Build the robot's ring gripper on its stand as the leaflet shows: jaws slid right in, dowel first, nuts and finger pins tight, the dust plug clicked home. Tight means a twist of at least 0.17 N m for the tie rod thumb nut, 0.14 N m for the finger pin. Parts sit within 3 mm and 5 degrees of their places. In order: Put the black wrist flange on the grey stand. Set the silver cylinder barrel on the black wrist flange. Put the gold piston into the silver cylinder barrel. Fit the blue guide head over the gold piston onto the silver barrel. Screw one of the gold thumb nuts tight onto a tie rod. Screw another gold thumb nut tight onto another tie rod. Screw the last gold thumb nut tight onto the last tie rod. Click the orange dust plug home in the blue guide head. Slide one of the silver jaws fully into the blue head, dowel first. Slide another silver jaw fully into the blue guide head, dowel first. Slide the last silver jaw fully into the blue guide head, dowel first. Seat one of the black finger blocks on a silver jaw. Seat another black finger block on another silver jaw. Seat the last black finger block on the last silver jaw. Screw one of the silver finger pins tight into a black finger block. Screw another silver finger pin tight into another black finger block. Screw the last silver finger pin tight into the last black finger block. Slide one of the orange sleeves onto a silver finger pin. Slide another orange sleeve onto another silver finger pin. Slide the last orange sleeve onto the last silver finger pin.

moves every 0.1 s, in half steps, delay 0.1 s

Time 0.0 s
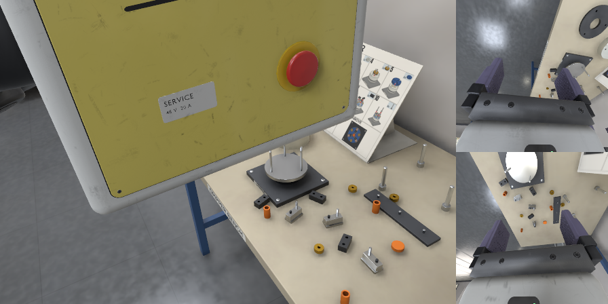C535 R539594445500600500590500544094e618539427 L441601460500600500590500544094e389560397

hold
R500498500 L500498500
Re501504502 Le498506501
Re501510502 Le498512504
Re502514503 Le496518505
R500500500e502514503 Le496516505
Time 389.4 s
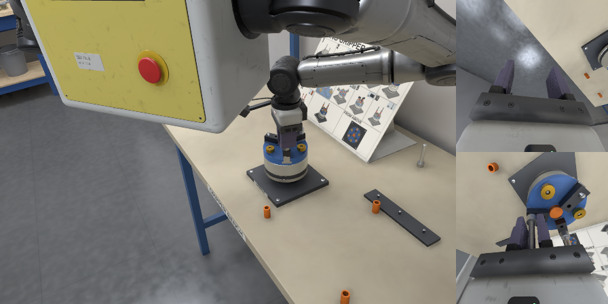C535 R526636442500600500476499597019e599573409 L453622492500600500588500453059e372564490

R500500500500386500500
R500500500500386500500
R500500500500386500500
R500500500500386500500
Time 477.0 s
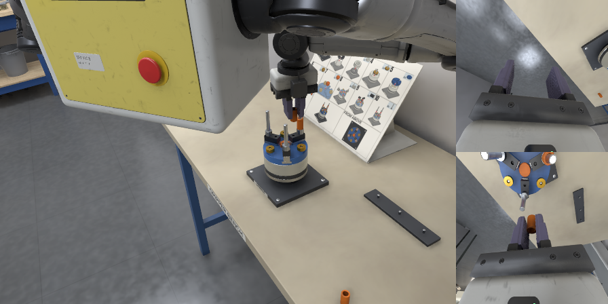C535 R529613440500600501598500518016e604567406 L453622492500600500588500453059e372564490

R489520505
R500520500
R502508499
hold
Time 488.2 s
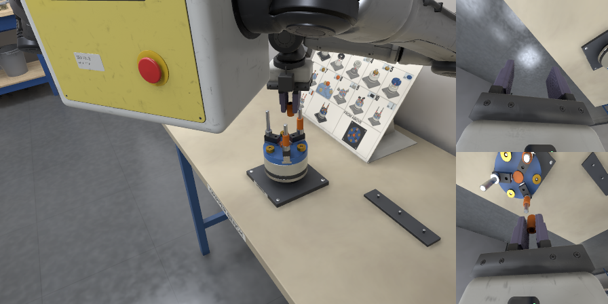C535 R527611444500600499594499467016e602570406 L453622492500600500588500453059e372564490

R447506581500498500500
R458508567
R474518542
R489524519
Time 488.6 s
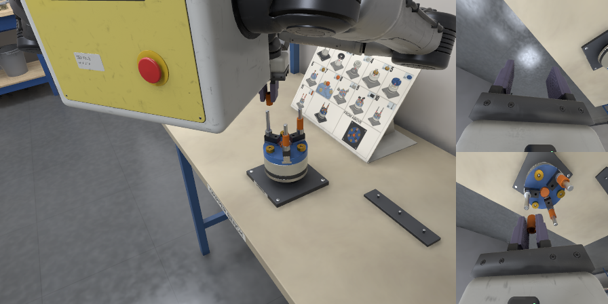C535 R517612460500600499595499468016e590571422 L453622492500600500588500453059e372564490

R497520504
hold
hold
hold
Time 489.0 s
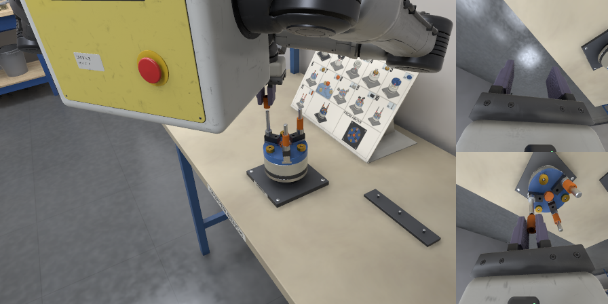C535 R516615461500600499595499468016e588573423 L453622492500600500588500453059e372564490

hold
R500504500
R500510500
R500512500
R500512500
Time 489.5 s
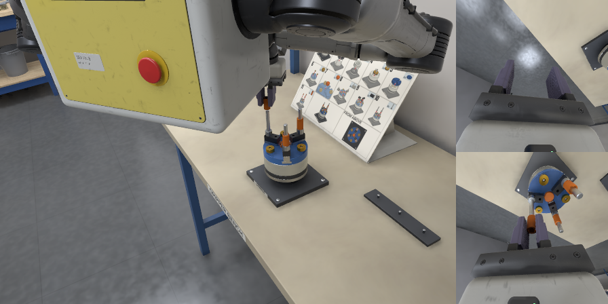C535 R516617461500600499595499468016e588573423 L453622492500600500588500453059e372564490

R500510500
R500510500
R500510500
R500512500
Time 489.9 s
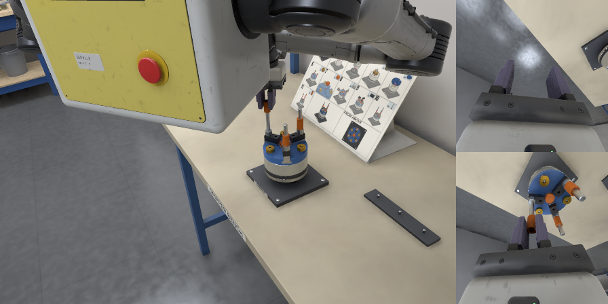C535 R516619461500600499595499468016e588574423 L453622492500600500588500453059e372564490

hold
hold
hold
R502516499
R502532499
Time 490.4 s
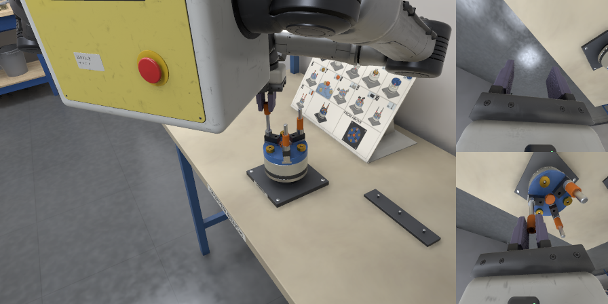C535 R516620461500600499595499468016e588575422 L453622492500600500588500453059e372564490

R501544497
R500544500
R502538499503500501500
R502528499
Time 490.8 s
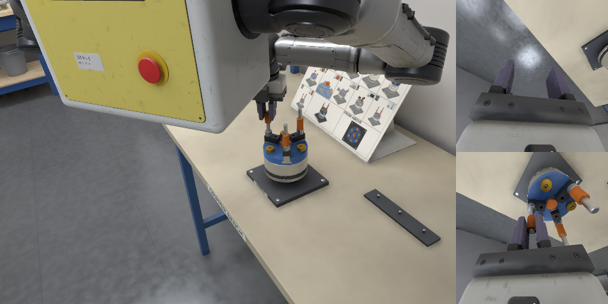C535 R516628461500600499595499468016e587578420 L453622492500600500588500453059e372564490

R502522499
R502518499
R502512499
hold
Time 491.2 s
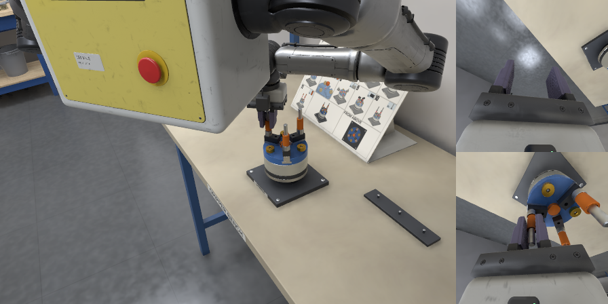C535 R516633461500600500595500468016e586580419 L453622492500600500588500453059e372564490

hold
R500500500
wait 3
R502500499500500500511
hold
hold
